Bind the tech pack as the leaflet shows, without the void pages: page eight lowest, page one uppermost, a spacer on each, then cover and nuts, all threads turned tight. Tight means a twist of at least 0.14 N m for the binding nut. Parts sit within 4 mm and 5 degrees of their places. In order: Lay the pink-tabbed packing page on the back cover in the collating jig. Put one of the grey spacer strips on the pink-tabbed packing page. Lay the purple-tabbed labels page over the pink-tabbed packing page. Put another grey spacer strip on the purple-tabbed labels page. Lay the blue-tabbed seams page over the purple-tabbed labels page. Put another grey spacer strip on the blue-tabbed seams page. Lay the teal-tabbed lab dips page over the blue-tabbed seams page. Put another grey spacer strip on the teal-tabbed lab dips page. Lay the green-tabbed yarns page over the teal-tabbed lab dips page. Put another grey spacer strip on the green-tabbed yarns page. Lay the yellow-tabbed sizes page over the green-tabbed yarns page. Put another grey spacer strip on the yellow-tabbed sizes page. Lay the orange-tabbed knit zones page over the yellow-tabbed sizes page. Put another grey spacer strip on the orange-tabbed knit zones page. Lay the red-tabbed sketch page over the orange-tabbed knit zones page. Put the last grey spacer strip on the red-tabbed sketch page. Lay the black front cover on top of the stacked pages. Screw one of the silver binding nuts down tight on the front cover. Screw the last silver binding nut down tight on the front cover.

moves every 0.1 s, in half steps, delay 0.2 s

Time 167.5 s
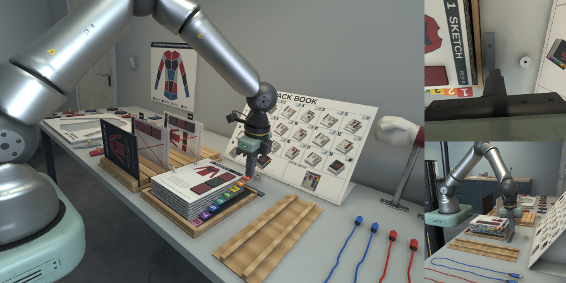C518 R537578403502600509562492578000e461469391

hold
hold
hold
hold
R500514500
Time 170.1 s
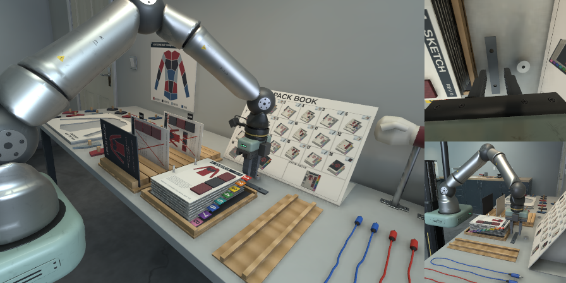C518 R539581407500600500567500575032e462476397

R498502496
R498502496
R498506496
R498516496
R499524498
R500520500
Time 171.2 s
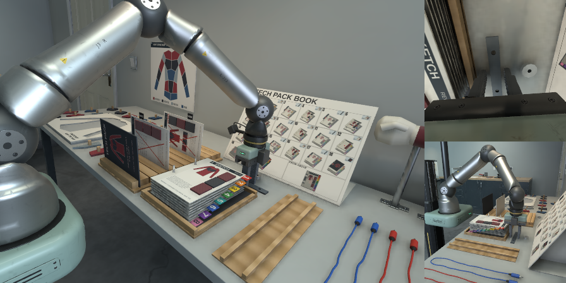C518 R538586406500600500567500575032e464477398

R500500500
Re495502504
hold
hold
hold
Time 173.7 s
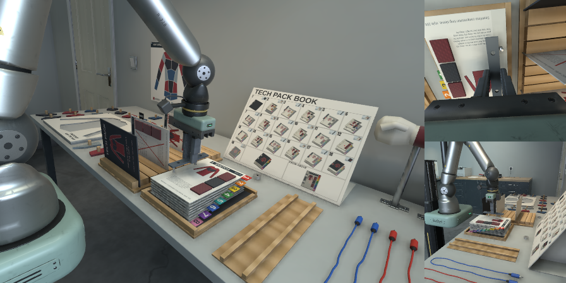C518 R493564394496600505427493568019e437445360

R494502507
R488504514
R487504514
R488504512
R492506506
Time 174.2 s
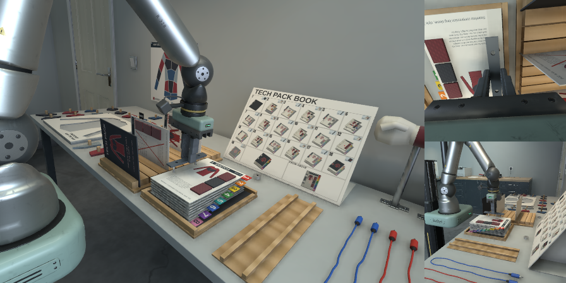C518 R492565396495600505427493568019e437445361

R496508502
R500512500
R502516499e503506518
R500518500
R500518500500502500500
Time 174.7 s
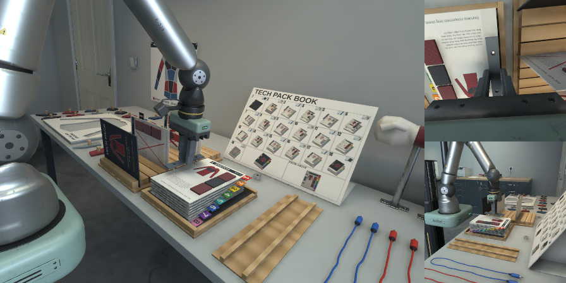C518 R491567397495600505427493568019e437446362

R502514499
R500510500
hold
R502502499
hold
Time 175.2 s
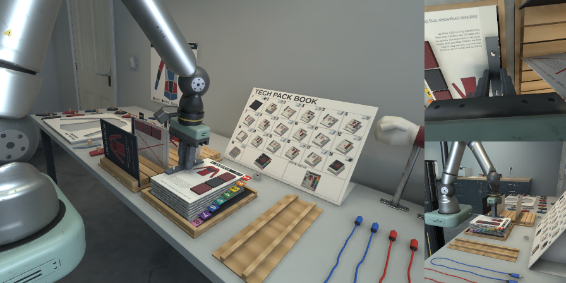C518 R490571397495600505427493568019e438447365

hold
R502500499500500500510
R502500499500500500506
R500500500
hold
hold
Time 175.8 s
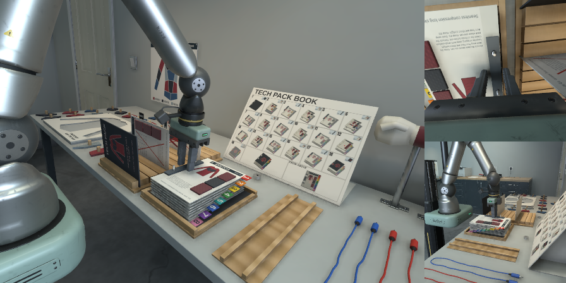C518 R491571397495600505427492568028e438447365

hold
R500480500
R501458497
R505434496
R503418497500498500497
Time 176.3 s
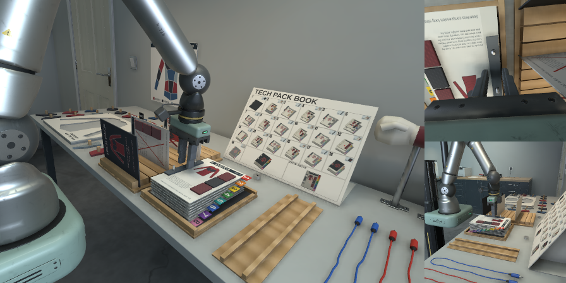C518 R491568397495600505427492568025e438446364

R486420497502484499497
R464434498504468498500
R449448502507452497500
R437460505509442496497
R427468507512436497500
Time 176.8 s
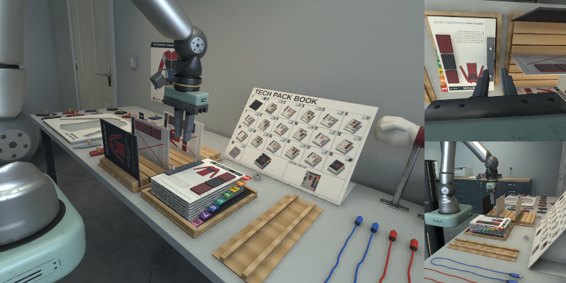C518 R486549396495600507416492554022e429442349

R420476512512432497500
R418480516513430494500
R416486517513428494500
R418490516514430496500
R418492518514432496500
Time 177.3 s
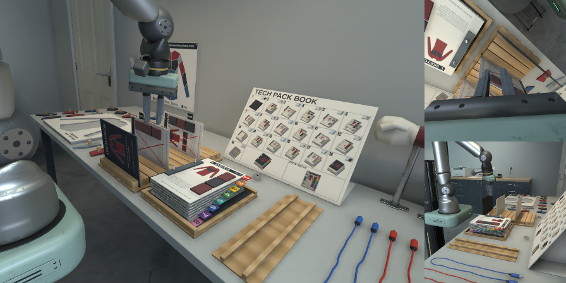C518 R465541399493599515400494493019e420441330

R424494515514434496500
R430496515512440497500
R443498514510450498500
R456498510508462499500
R476500504504478500500
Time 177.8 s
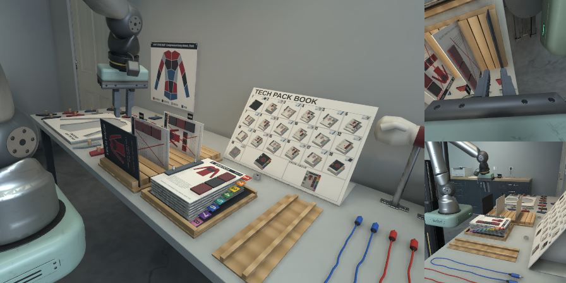C518 R444539404486597520423502436019e418442319

hold
hold
hold
R501516502
R501532502
R501548502
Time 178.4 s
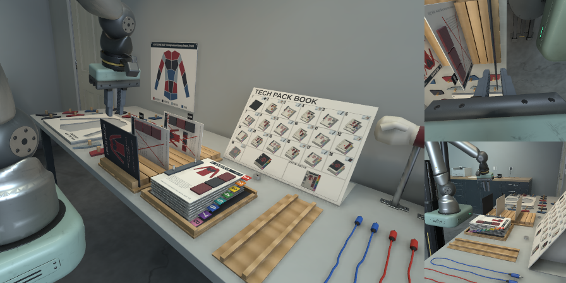C518 R440539405484596521433505426019e419443317

R503556501
R503554503
R501544502499500498496
R503528501498500501500
R503516503
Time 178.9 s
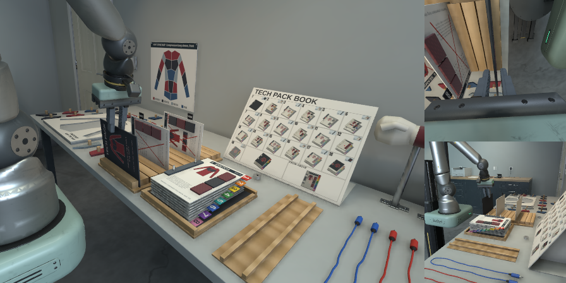C518 R440552405483596521433504426019e421441327

hold
hold
R500500500498500501485
hold
hold
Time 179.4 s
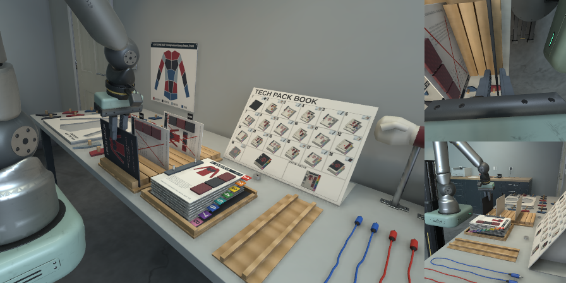C518 R441556406483597520433503426015e422441332

hold
R500486500
R499466498
R499438498
R501420497501502502500e498508435
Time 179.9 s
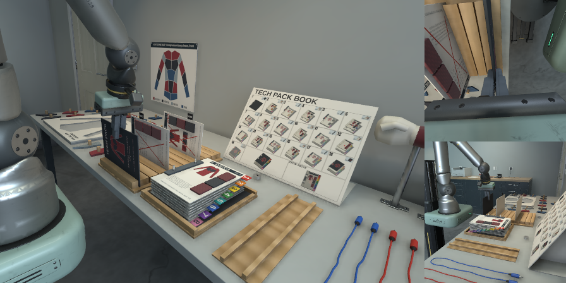C518 R441555406483597519433502426003e422441331

R516424487503508516500
R535438474505514533500
R550452463507522547500
R562464456508526555500
R570476455507526558500
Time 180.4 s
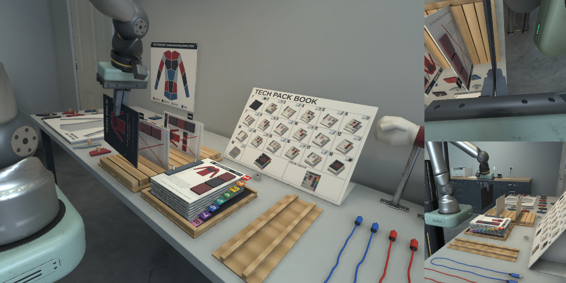C518 R444537403472593522428496430003e421443318

R573484453507526556500
R572490456505528552500
R574496459504526550500e569520675
R574502464505524548500e598542658
R566508467503522542500e609554616
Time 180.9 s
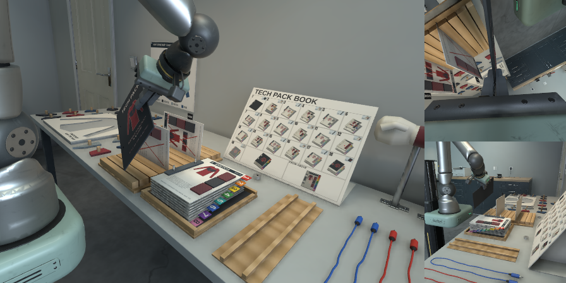C518 R463530390437567541424461448003e428441343

R555512472501520537500e602556580
R551512476500520535500e598552545
R554516479499522538500e595540492
R557522480497524538500e593530447
R559526481496524537500e587528430
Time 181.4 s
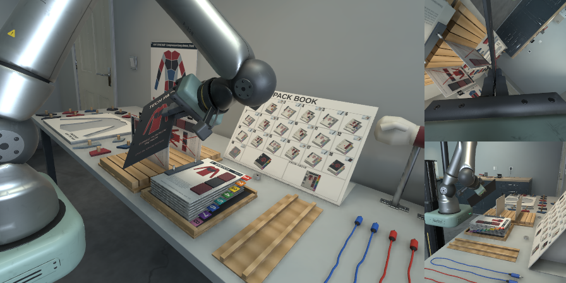C518 R481531381427539557435434462003e455454371

R562534487492526538500e583536436
R565554494485532546500e585552455
R565572500479536548500e581562465
R559580510475532543500e567556463
R546580515473526538500e552546460
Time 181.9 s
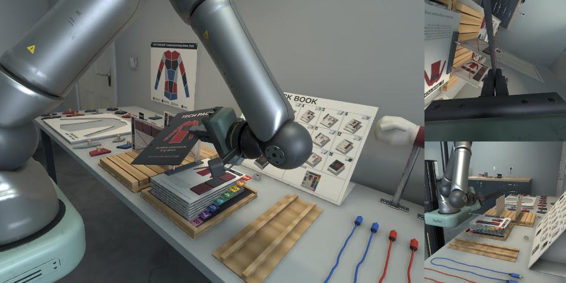C518 R497541377433516573458411481003e479465357

R531572517474520531500e537534465
R522558515479514522500e525524472
R510530509489508509500e511512484
hold
R498500501
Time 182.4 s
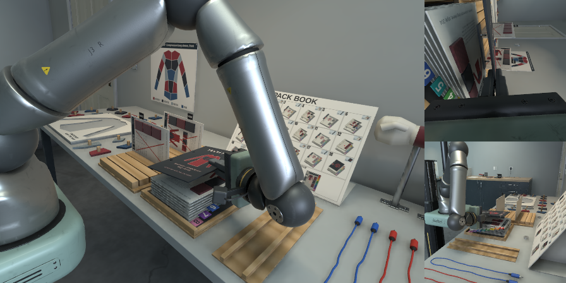C518 R509560381446513583489401508003e493477347

hold
R500500500501500502500
R502502499e503502492
R503506501e504502485
R502510499e505504482
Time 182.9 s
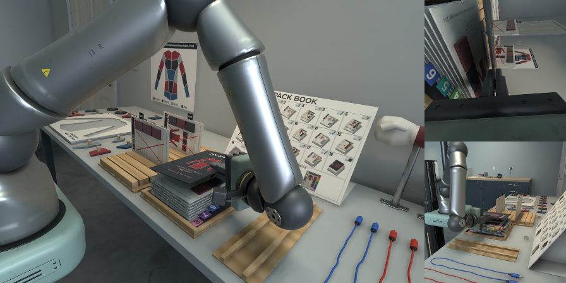C518 R509561381447514584490401510003e493477346

R500510500497500499500e501502487
R500504500493500494500
R496498502491500489500
R496496502491500489500
R499498503492500492500
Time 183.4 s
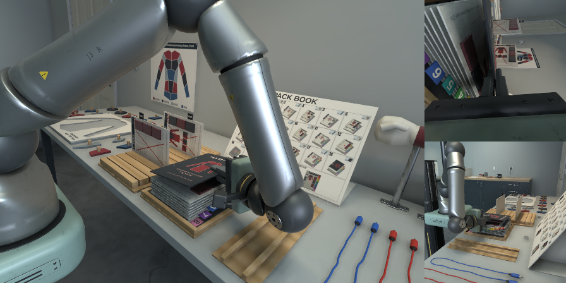C518 R510563381448516584488401512003e493477343

hold
hold
R498500501500500500518
hold
hold
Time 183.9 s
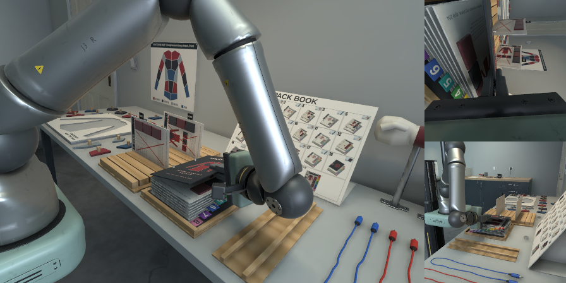C518 R509563381449524582482403517003e490474344

hold
R502500499500502500513
hold
hold
hold
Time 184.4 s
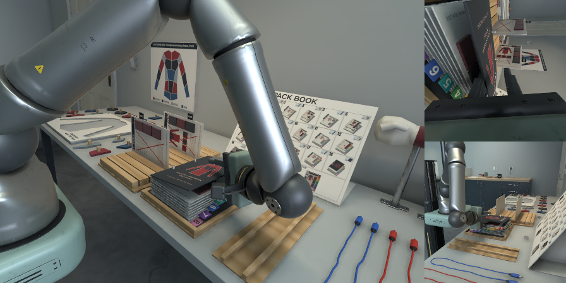C518 R509563381449524583482403517034e490474344

R509500492
R520500481
R532500469
R542498462
R545490459
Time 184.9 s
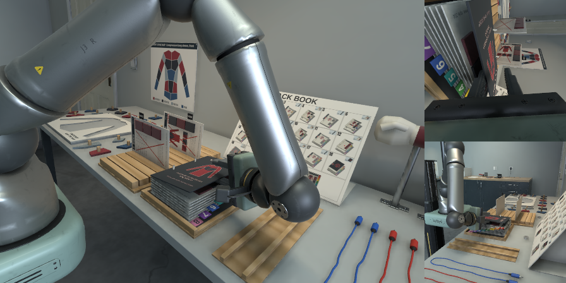C518 R512563378449524583482403517034e491475343

R544482461499498498503
R541482484494490487500
R540484511487482475503
R536488539481476465500
R536494554475470456500
